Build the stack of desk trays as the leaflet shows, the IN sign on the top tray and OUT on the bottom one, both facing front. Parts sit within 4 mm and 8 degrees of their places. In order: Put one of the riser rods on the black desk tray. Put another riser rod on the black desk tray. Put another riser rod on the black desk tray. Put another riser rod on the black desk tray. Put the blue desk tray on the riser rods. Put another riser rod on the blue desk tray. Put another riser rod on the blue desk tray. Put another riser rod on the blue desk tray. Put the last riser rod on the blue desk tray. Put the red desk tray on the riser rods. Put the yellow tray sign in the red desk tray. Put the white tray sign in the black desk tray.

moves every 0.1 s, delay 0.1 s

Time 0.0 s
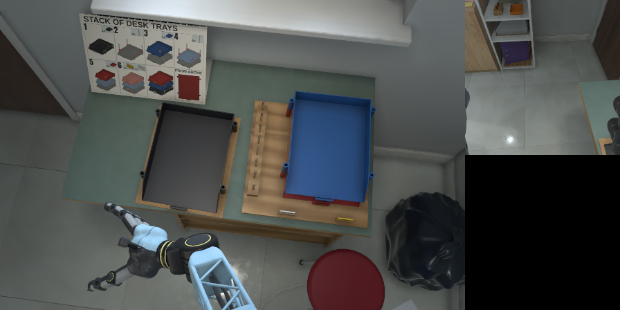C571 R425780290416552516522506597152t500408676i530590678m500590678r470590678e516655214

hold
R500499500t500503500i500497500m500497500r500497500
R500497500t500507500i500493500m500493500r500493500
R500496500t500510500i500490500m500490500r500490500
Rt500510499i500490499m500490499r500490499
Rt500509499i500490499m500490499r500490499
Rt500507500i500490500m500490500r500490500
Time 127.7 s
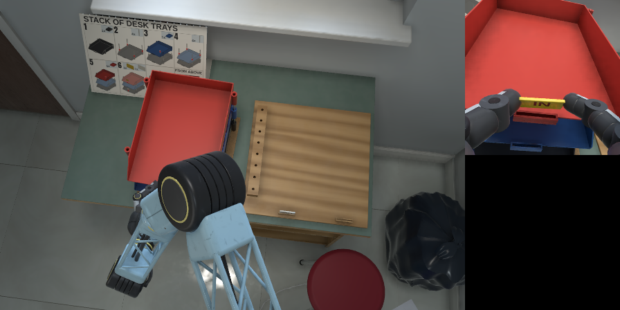C571 R453816336524538589597486480044t500465676i530602674m500533678r470597676e487689300

hold
hold
hold
R500500499
R501502498502500498500
R502503497503500497500
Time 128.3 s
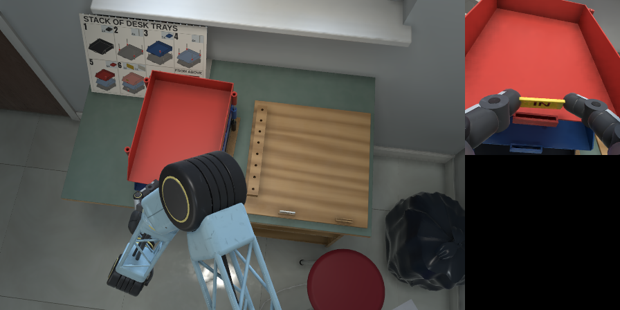C571 R453816336524538589597486480044t500465676i530602674m500533678r470597676e487689300

R503505496503500496500
R503504496503500495500
R503504496503500495500
R499504497
R497504499
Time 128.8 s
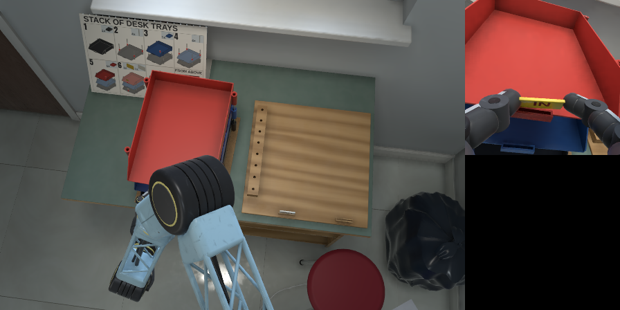C571 R454819335527532591596480479044t500465676i530602674m500533678r470597676e482694300

R496502499
R496500500498501500500
R495500501493501501500
R496499503487502502500
R499498505483503503500
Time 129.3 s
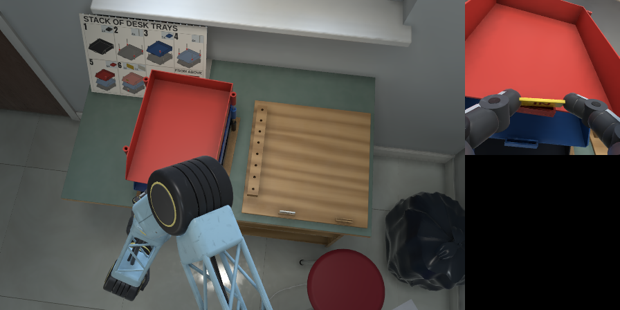C571 R451820335528537589596479479044t500465676i530602674m500533678r470597676e481694300

R498497506482503503500
R498498506483502503500
R499498505486501504500
R500499504490501504500
R500499502494501505500
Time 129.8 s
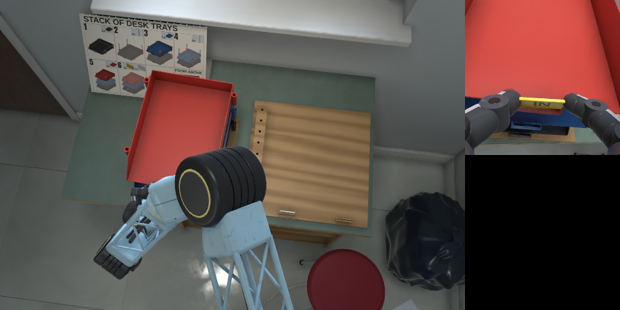C571 R451819337528561574596479481044t500465676i530602674m500533678r470597676e495683301

R502501501498500508500
R503502500501500510500
R505503499501500509500
R503503499501500506500
R502502499
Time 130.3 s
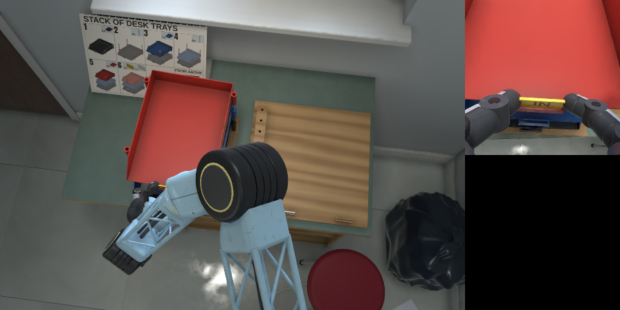C571 R452820337520565573598491480044t500465676i530602674m500533678r470597676e503681302

R502502500
hold
hold
hold
hold
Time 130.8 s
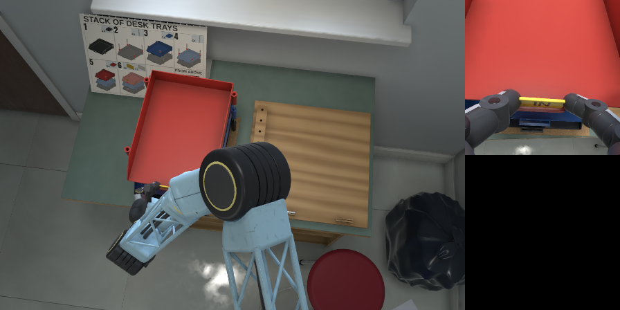C571 R452821337519565573598493480044t500465676i530602674m500533678r470597676e504682302

R500500500t500507498i500504498m500489497
Rt500501500i500501500m500498500
Rt500499500m500501500
hold
Rt500499500
Rt500499500m500501500
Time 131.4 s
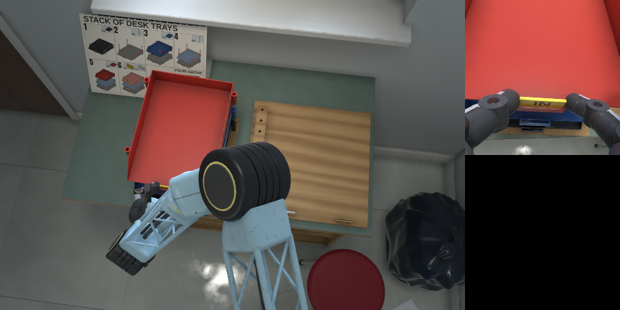C571 R452821337520565573598493480048t500463676i530601675m500535678r470597676e504682302

Rt500495500i500506497m500504500r500505497
Rt500493500i500513491m500507500r500515491
Rt500494500i500517488m500505500r500517490
Rt500497500i500512492r500516489
R500498497i500512490r500514490
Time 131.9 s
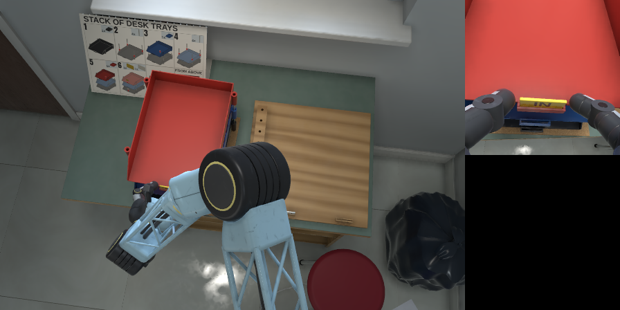C571 R452821337520565573598493480059t500458676i530614666m500540678r470611667e504682302

R499495492i500508493r500510492
R497491484i500505496r500507494
R496489476i500503497
R499491470i500505496r500504496
R509497466500499500500
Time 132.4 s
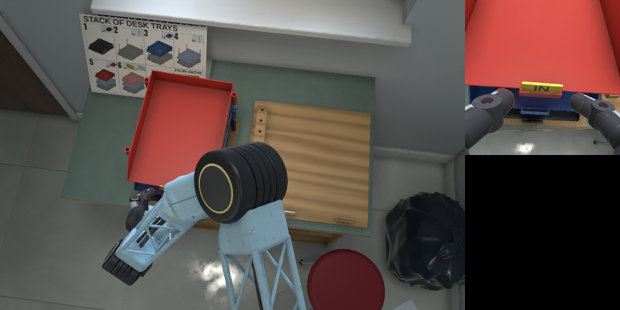C571 R451817330519565573598493481060t500457676i530621660m500541678r470621660e503679301

R524505469t500499500m500501500
R538515478r500505496
R547522487500499500500
R550525491r500503497
R550524491500499500500
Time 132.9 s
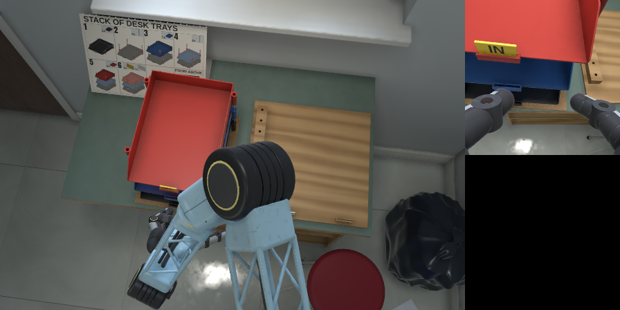C571 R467823318518565574598493483061t500457676i530624657m500541678r470625657e506681302

R550524492
R550524495500499500500
R550525498
R550524502500499500500
R550525507
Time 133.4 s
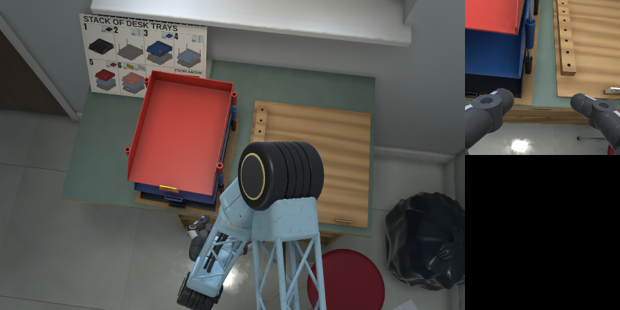C571 R492836315516565574598493484061t500457676i530624657m500541678r470625657e520690307

R549524511500499500500
R549524514
R548523515500499500500
R548524516
R548524515500499500500
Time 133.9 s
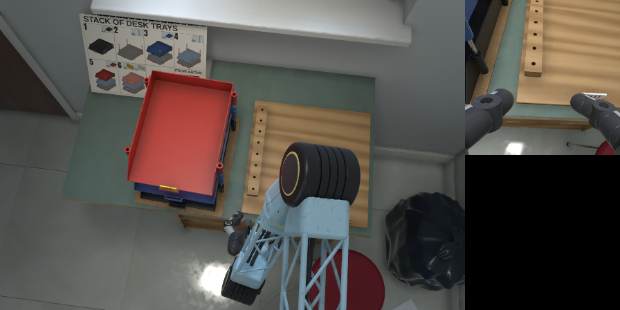C571 R517848322515565574599493486061t500457676i530624657m500541678r470625656e538699309

R548524516500499500500
R546524515499498500500
R542523514
R534521511
R520519506
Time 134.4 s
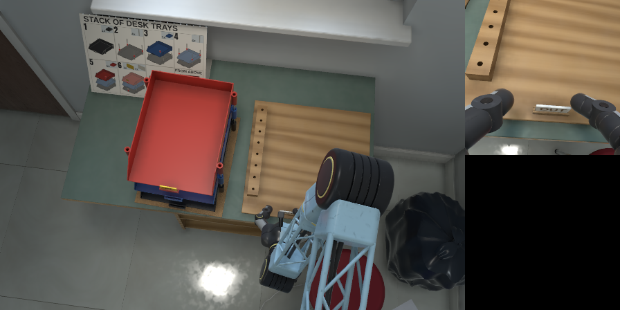C571 R540861330514565574599493488061t500457676i530624657m500541678r470625656e555706307

R508514502
R501508500500500500500
hold
R500500500
hold
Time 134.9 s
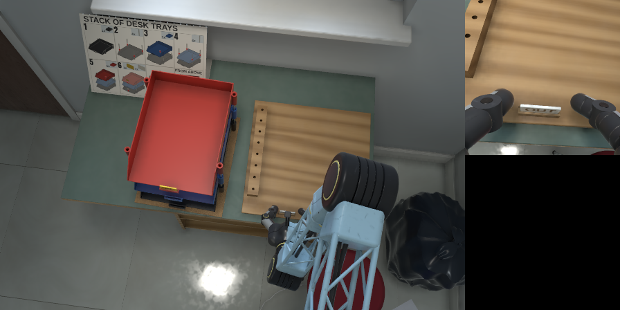C571 R544866331513565574599493488061t500457676i530624657m500541678r470625656e559711307

R500502500t500501500m500499500
R500508500500501500500
R500513499
R500515499
R500513499
R500507500
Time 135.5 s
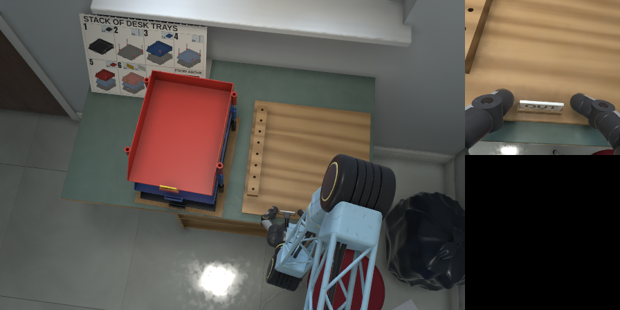C571 R544870330514566574599493487060t500457676i530624657m500541678r470625656e559716307

hold
hold
Rt500503500m500497500
Rt500506500m500494500
Rt500505500m500495500
Rt500505500m500495500
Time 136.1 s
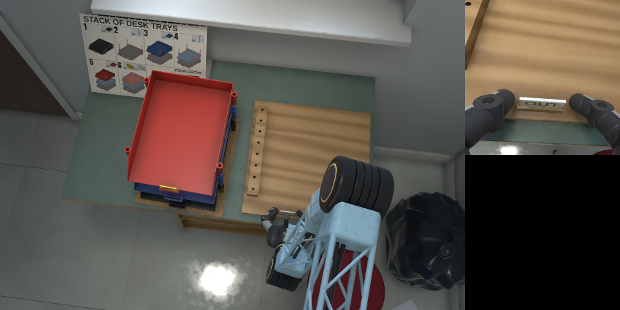C571 R544872330514566574599493487055t500459676i530624657m500538678r470625656e559718307

Rt500505500m500495500
Rt500505500m500495500
Rt500503499i500499501m500494498r500499501
Rt500508498i500495504m500486496r500493506
Rt500513496i500493506m500478493
